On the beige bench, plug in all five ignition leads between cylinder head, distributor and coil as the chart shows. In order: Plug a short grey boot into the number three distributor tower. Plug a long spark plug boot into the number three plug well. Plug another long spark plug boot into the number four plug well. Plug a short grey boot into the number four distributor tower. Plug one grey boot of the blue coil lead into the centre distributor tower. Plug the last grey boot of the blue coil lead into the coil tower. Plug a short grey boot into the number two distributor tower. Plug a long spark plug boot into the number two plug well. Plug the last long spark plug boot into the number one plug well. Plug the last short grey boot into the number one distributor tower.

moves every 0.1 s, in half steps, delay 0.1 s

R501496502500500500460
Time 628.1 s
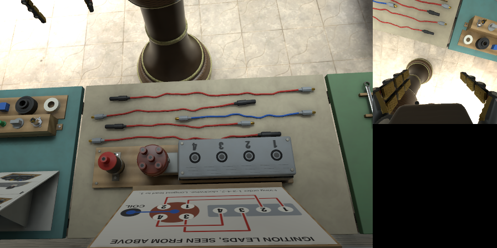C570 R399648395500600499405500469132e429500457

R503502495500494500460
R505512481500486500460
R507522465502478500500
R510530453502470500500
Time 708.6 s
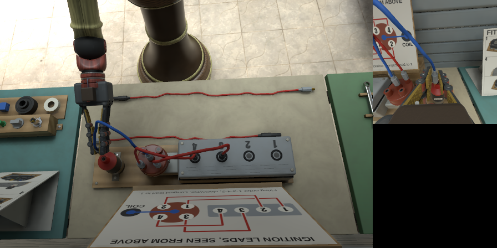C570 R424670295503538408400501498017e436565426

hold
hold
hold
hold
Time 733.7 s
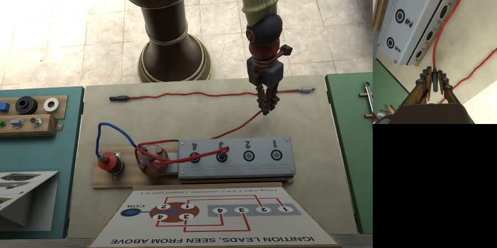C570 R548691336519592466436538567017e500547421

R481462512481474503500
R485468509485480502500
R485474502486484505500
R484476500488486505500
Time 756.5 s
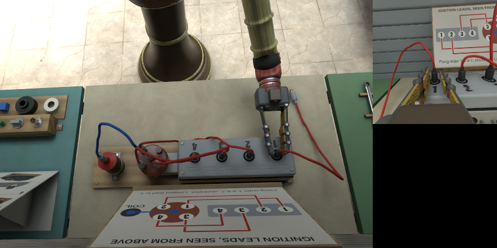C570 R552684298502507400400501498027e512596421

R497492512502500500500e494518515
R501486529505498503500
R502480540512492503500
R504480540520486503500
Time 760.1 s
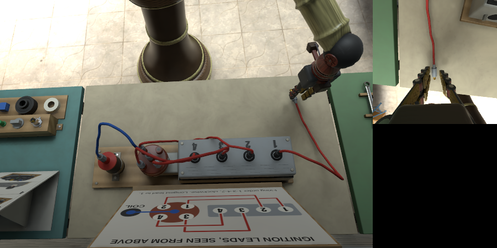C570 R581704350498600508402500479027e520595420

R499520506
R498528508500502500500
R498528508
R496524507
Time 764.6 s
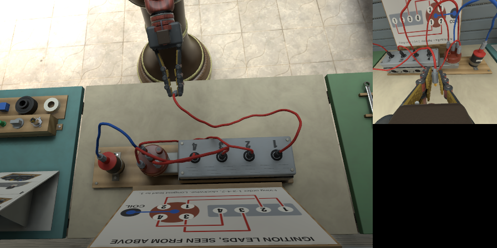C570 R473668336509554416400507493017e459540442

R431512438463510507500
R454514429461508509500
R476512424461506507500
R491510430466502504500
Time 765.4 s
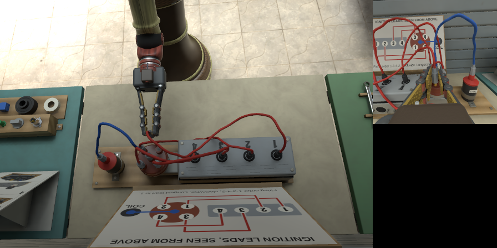C570 R461672308502513401400500498017e457572426

R518496469494500499500
R513496481
R506496491
hold
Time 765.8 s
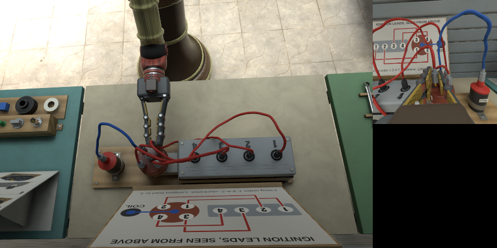C570 R464673302502509400400500498017e458575424

R502494500
hold
hold
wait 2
R503498497498500500500
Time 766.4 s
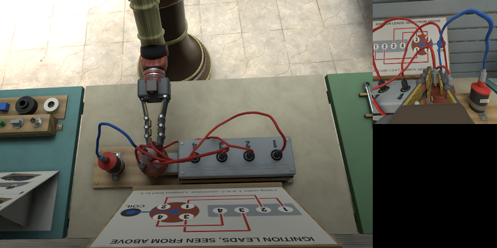C570 R464673302502509400400500498017e458575424

R505500497496500499500
R505500497
hold
hold
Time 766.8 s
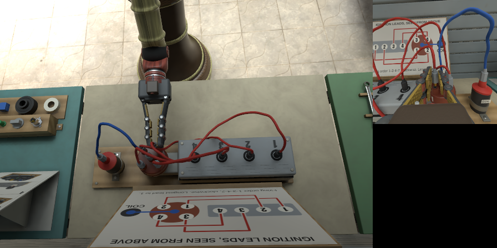C570 R464673301502508400400501498017e459577423

hold
R503496503498498501500
R503498503
R503502503
R503504503
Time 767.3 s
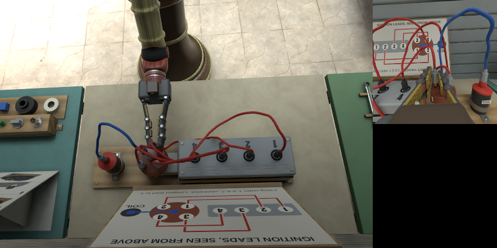C570 R464673302502507400400500498017e459578423

R503510503
R501514502
R501520502
R500524502
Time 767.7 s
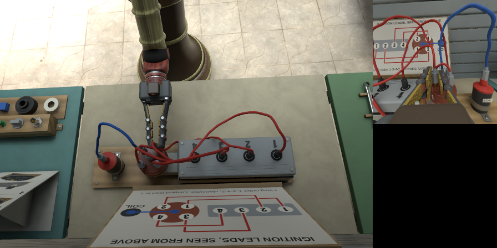C570 R465675302503506400400500497017e459581422

R500526502
R500526502
R500526502
R500518502
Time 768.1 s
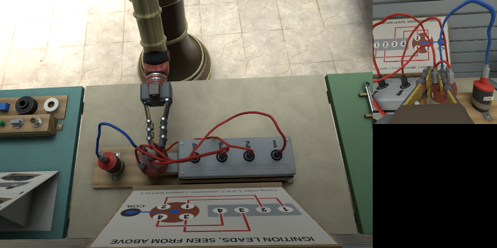C570 R465678302502505400400500498017e459584421

R500510502
R500502502
R500496502
R499492504
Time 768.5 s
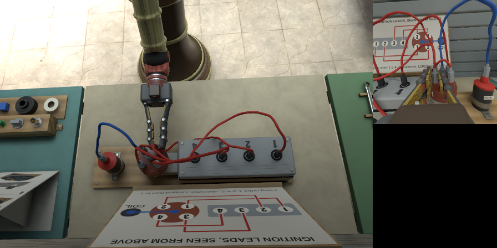C570 R465678302502506400400500498017e459582422

hold
hold
Re502524523
R501494504500500500510
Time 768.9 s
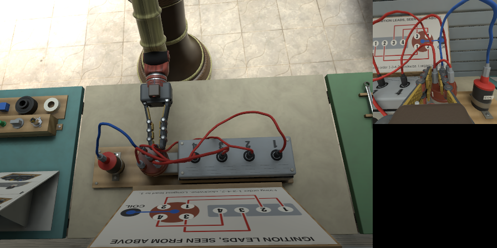C570 R465678302503507400400500497017e459582422

Re503524521
R501496504
hold
Re503516503
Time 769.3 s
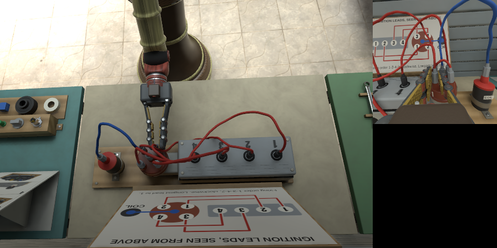C570 R465678302503507400400501497022e458583424

hold
R501498504500500500513
R500496525
R500492551
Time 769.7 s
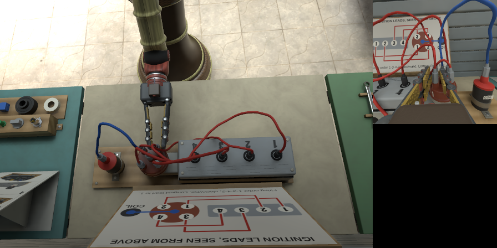C570 R465678302502507400400500498033e458582426

R499486580
R499480597
R499476605
R499472603
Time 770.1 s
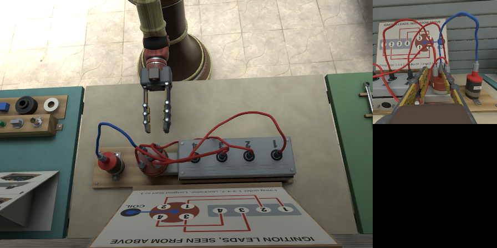C570 R465675320503507400400500497040e459573433

R499468597
R499468586
R500472566
R499478547
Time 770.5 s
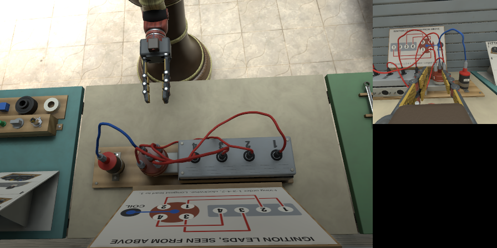C570 R464669340503508400400500497040e459564442

R498486524
Re511488439
hold
hold
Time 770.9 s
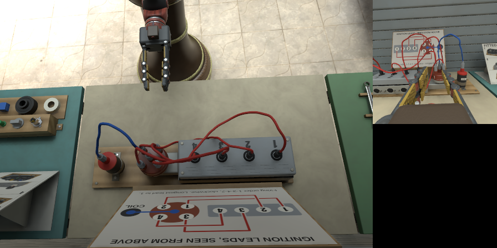C570 R464667344503507400400500497040e459562441

hold
hold
hold
hold
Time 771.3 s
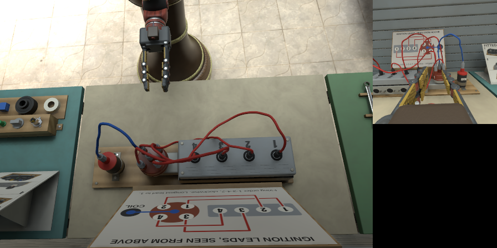C570 R464667344503507400400500498040e459562441

hold
hold
hold
hold
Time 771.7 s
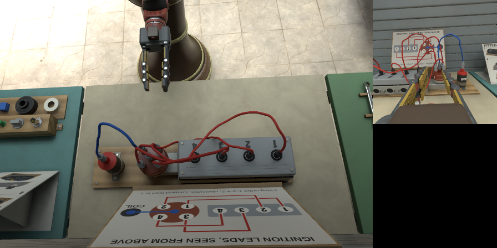C570 R464668344502507400400500498040e459562441

hold
hold
hold
hold
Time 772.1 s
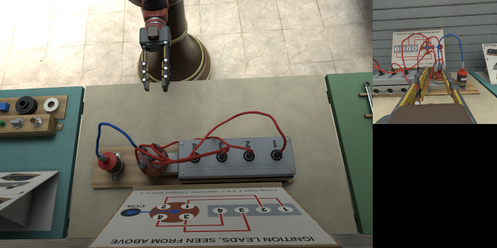C570 R464667344502507400400500498040e459562441

hold
hold
hold
hold
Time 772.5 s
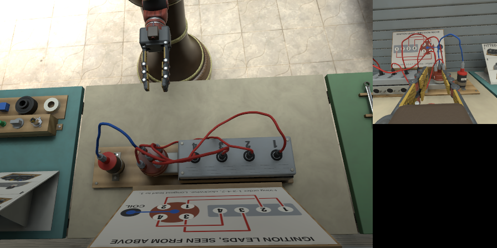C570 R464667344502507400400500498040e459562441

done
